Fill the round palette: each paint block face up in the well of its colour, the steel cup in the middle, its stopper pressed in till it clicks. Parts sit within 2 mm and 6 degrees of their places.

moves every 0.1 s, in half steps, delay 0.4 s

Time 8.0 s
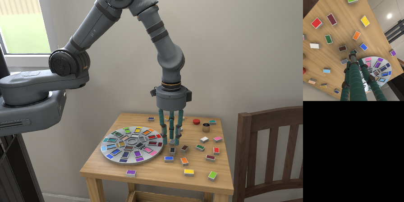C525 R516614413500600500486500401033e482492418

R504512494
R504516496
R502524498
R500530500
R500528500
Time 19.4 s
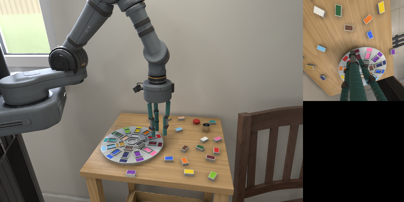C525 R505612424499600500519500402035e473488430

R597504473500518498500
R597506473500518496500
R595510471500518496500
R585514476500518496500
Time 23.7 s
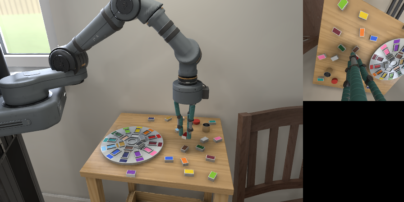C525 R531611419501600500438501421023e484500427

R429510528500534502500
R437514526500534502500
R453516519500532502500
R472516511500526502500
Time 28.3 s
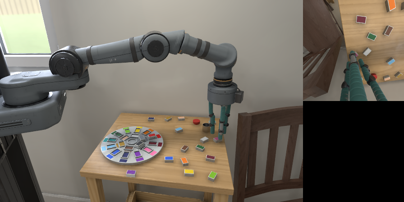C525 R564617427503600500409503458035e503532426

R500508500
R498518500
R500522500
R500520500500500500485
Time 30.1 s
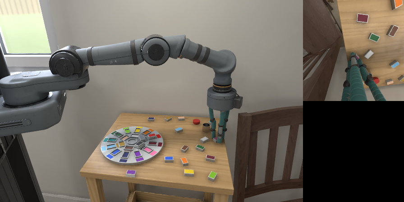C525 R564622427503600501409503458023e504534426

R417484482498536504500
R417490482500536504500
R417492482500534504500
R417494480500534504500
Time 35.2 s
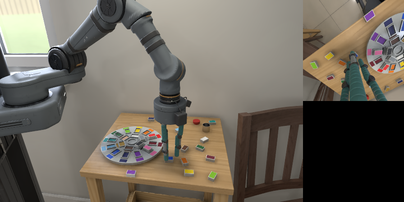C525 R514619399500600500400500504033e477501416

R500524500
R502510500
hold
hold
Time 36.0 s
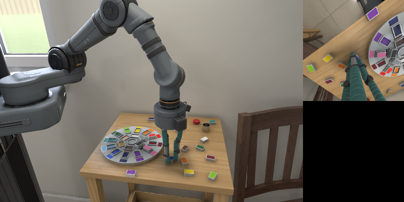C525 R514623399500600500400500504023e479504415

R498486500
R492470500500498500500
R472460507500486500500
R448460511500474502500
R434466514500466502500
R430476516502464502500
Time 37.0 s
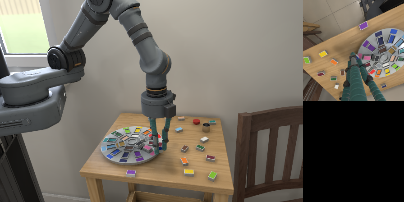C525 R503613401501600500401501483023e470494418

R426500516500466502500
R428504516500466502500
R428510516500466502500
R434514516500466502500
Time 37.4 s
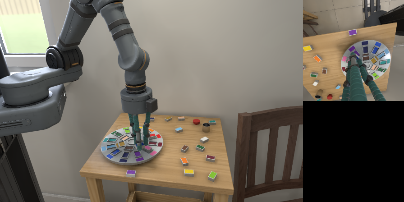C525 R487611405501600500409501459023e460488421

R452516509500468502500e472510503
R472518505500472502500e480518505
R486516502500484502500e494516500
R498512500
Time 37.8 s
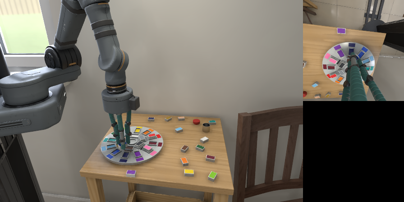C525 R471613408501600500423500437023e452484422

R502510500500500500500
hold
R500502500
hold
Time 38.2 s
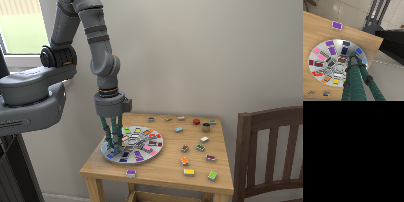C525 R466616409500600500434500425023e448487422

hold
hold
R498502502
R498504502
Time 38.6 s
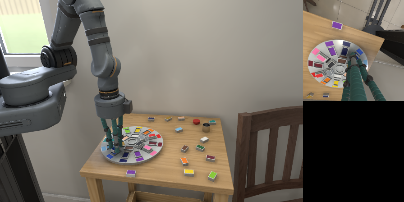C525 R466617409500600500434500425023e449488422

R498510500
R500514500500500500510
R500510500500500500506
hold
hold
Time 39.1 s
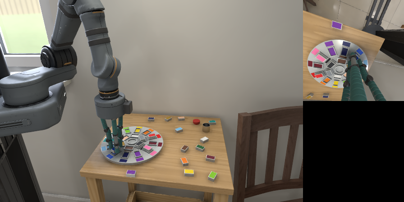C525 R466618409500600500434500425023e449488422

hold
hold
R504486498
R512472496
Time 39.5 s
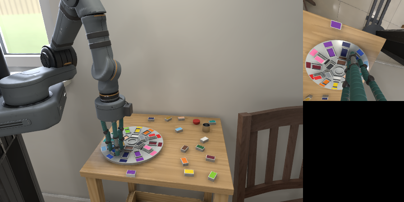C525 R466620409500600500434500425029e450490421

R534470487500498500500
R559474476500498500506
R581480466500496500500
R593488463
R597492461500498500500
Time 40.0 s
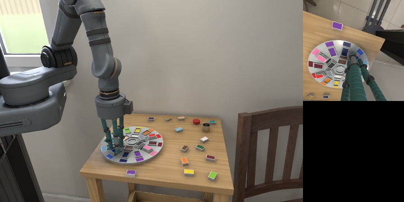C525 R467617409500600500434500425029e449488422

R597494461500498498500
R597496461500496498500
R597498461
R597500461500496498500
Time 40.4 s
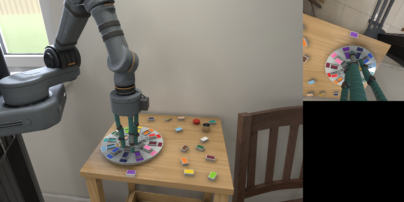C525 R482612403499600500435500424035e456488421

R597502461
R597504461500498498500
R597506461500496498500
R597510461
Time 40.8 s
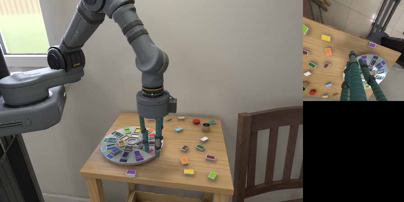C525 R503611395499600500437499422035e468494415

R595512461500496496500
R583514466
R569516472500498496500
R549516481500498496500
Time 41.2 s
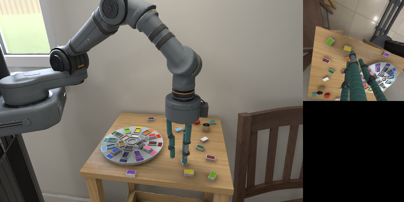C525 R524611386498600500439499421035e482504408

R530516489500496498500
R514516496
R504514498
R502508498
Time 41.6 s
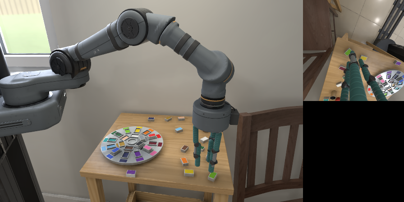C525 R542614379499600500440499420035e493516400

R500504500
hold
hold
hold
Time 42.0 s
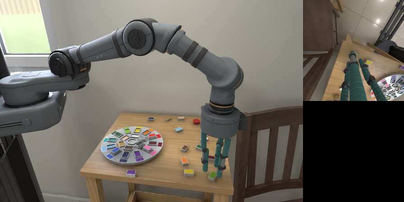C525 R546617378499600500442500419035e496521398

R498518502
R498532502500500500485
R500526502
R502510500
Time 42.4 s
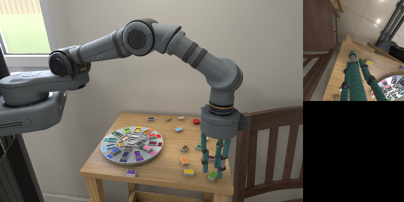C525 R546618378500600500442500419035e495521398

hold
hold
hold
R498486502500500500496
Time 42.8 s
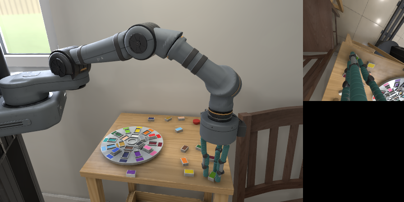C525 R546623378500600500442500419025e496524398

R492472508
R475464525500490500500
R453466541500480500500e467446541
R436470558500474500500
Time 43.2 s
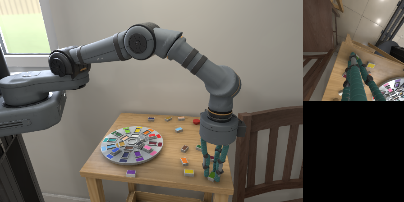C525 R545623378500600500442500419023e496524398

R424478568500474502500
R420484572500474502500
R420488572500474502500
R420490572500474502500
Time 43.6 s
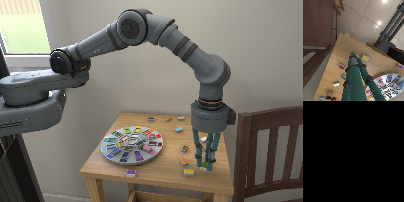C525 R541616383501600500448501415023e491515403

R420494572500474504500
R420496572500474504500
R422498572500474502500
R420498572500474502500
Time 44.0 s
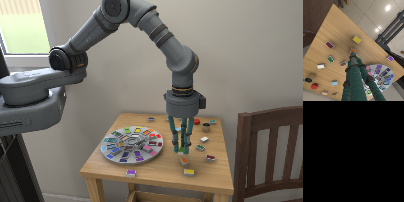C525 R522612400502600500468501405023e480502416

R420500572500476502500
R420502572500476502500
R420504572500474502500
R422504572500474502500
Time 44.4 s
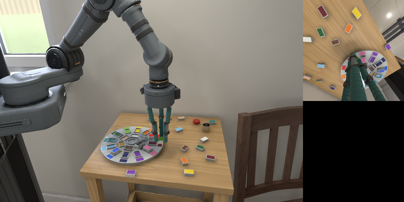C525 R505611415501600500487500401023e469493427

R424508568500474502500
R432510560500474502500e461496541
R445512550502474502500
R463514535502478502500
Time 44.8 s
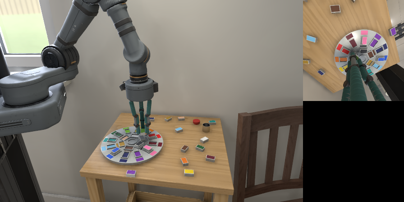C525 R488612431501600500506500400023e459487437

R479514521500480502500
R490514508
R496512502500496500500
R500508500
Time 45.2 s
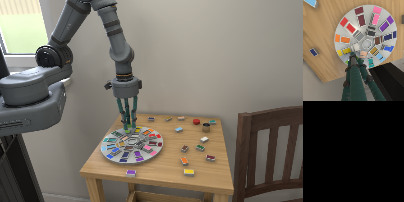C525 R475614442501600500523500403023e451486446

R502504500
R500502500
R500502500
hold
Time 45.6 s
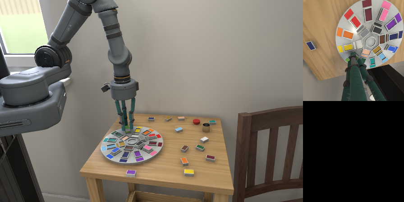C525 R472617445500600500532500405023e452487447

hold
R500500502
R498502502
R498510502
R500514500500502500510
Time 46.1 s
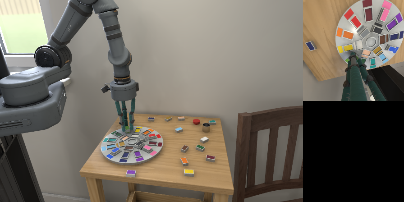C525 R472618445500600500532500405023e452488447

R502510500500502500506
hold
hold
hold
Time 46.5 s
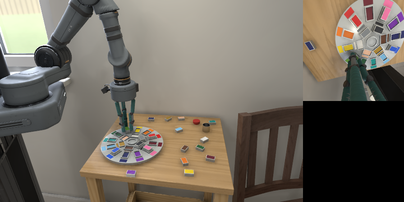C525 R472619445500600500532500405024e453489447

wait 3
R502486500
R508470502500496500500
R532464505500486498500
R558468508502474498506
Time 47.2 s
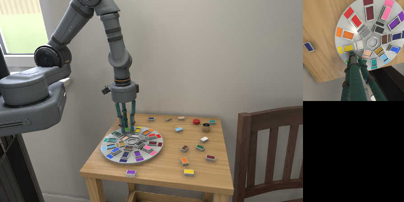C525 R472620445500600500531500405029e454489447

R582476512502466498500
R596482515500466496500
R601486517500466496500
R601490517502466496500
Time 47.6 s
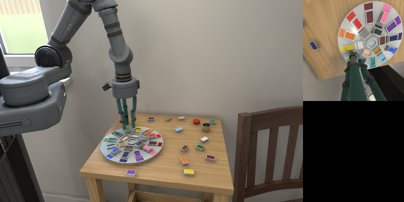C525 R475614446501600500535499406029e451486448

R602494515502466494500
R602496515500466494500
R603496517500466494500
R603498517500466494500
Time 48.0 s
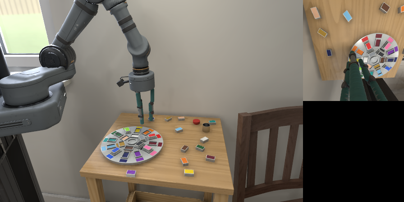C525 R494610449502600500558499418035e458488450

R602500515500466494500
R602502515500468494500
R602504515500468494500
R605506517500466494500
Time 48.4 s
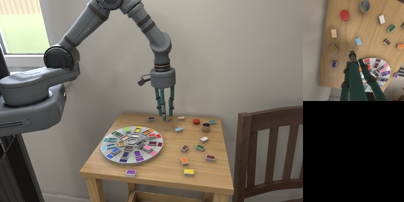C525 R516609453505600501576497436035e470493450

R605510517500466494500
R600514515500466494500
R590516513500466492500
R576518510500468492500
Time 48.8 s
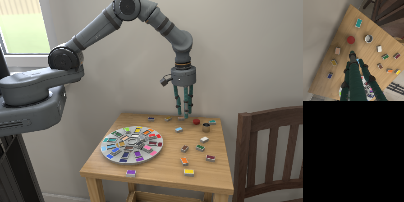C525 R538609456507600501590494456035e483503449

R550520509498470494500
R530520505498474494500
R516516504500484496500
R508512500
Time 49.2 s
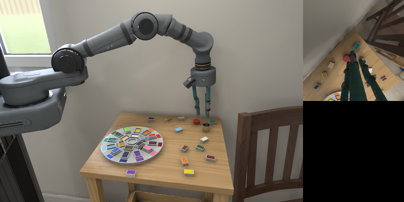C525 R558611460510600502598491481035e496520447

R502510500
R502506502
hold
hold
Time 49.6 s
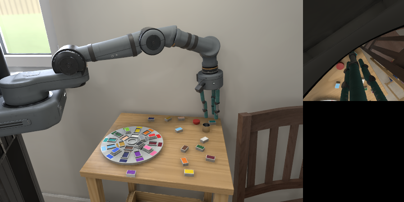C525 R565615461512599502599488499035e500531445

hold
hold
R500510498
R498520496500498498500
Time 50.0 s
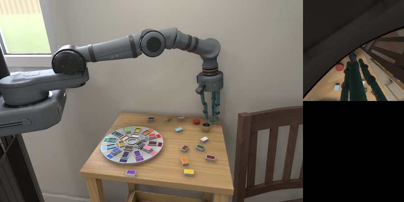C525 R566617461512599503599488499035e500532445

R498528498
R500524500500500500485
R502516500
R502508498
hold
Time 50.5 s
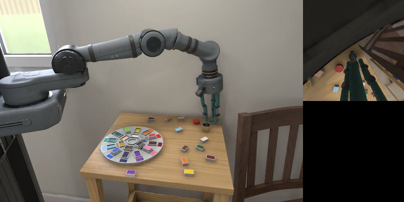C525 R565619461513599503599487500035e500532445

hold
hold
R500486500500500500496
R496468500
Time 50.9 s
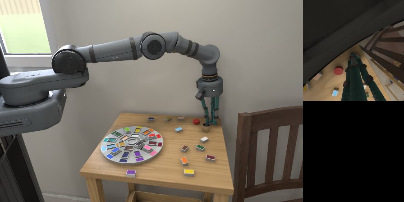C525 R566622461513599503599487500024e501535445

R476454495500502500500e480434509
R452450487500504502500
R427454480500504502500
R409466475498504504500
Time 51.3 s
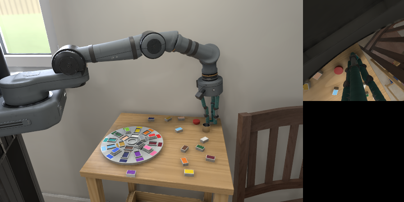C525 R566622461513599503599487500023e500534445

R401476471498504504500
R399482473498504504500
R399488473498506506500
R401490473
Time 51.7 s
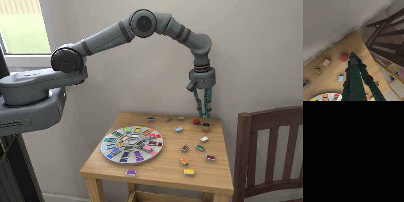C525 R555611457513599503599487497023e494515446

R401494471500504506500
R399496471500504504500
R399496473498506504500
R401498473
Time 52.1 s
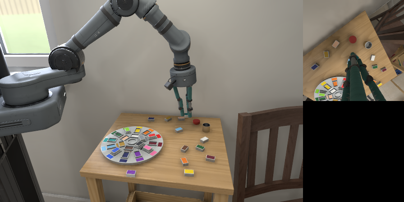C525 R534607451512599503599488494023e480498446

R401500473498504506500e448474495
R401502471500504506500
R401504473500504504500
R403506473498504504500
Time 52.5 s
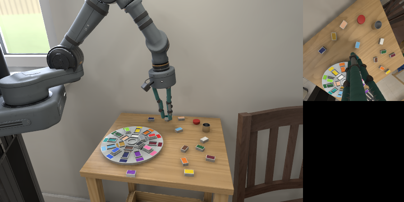C525 R513606445511599502599489490023e468488444

R403508473498506504500e448488495
R401512473e442496496
R401514473498504504500e446500494
R405518473498504504500
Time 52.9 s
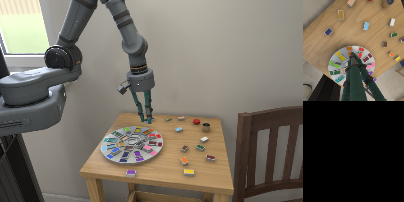C525 R494606440510599502599490488023e457482441

R417524474498504504500e456514485
R431528478498506504500e462518487
R452528485
R476528491498504502500
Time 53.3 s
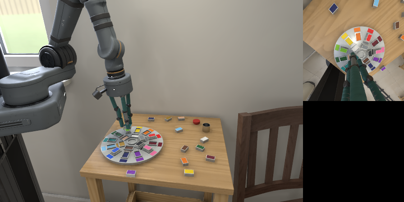C525 R471608433509600501598492484023e445480440

R492524496
R498516498
R500508500
R502504500
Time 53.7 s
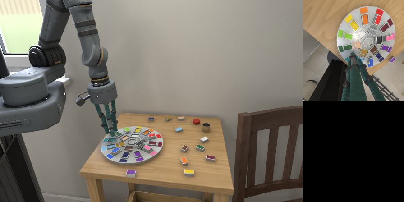C525 R458613429508600500598493481023e436483437

R502502500
R500502500
hold
hold
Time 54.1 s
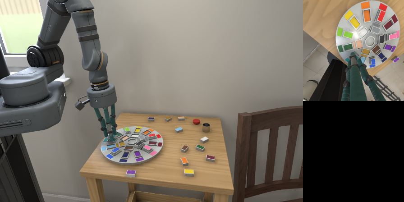C525 R458616429507600500598493480023e437486436

R500502500500498500500
R500506502
R500512502
R500514500500500500510
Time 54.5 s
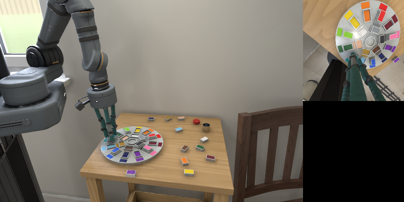C525 R458617429507600500598493480023e437486436

R500510500500500500506
hold
hold
hold
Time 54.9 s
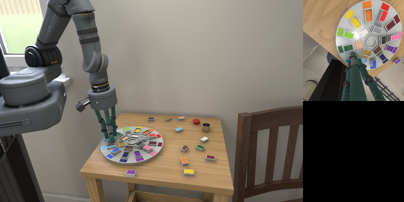C525 R458619429507600500598493481023e437488436

hold
R502486502
R508472506500498500500e492474512
R531468521500486502500e499478526
R551474537498474502506e511490538
R569482550498470502500e519498543
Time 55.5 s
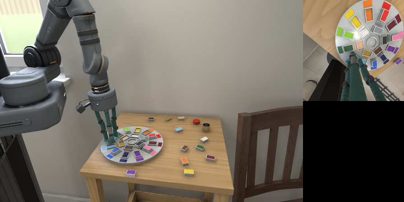C525 R458619429507600500598493481029e437489436

R580488558500470502500
R584490560500468502500
R584494560500468500500
R584498560500468500500
